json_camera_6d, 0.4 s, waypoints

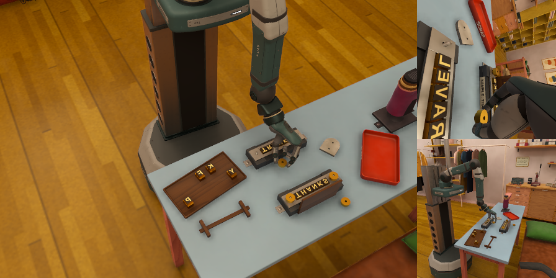R 233 70 1336, -18 89 42, 92 30 -23, 11, tips 15 28 124, 15 66 125, 6 43 69. Camera 1894, -1 -59 -80
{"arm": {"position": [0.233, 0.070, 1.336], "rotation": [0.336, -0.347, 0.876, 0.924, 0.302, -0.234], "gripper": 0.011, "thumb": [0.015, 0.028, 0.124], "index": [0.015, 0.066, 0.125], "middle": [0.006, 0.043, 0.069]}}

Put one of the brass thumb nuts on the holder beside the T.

{"arm": {"position": [0.176, 0.030, 1.340], "rotation": [0.383, -0.330, 0.863, 0.900, 0.344, -0.268], "gripper": 0.000, "thumb": [0.015, 0.040, 0.121], "index": [0.017, 0.055, 0.122], "middle": [0.006, 0.043, 0.066]}}
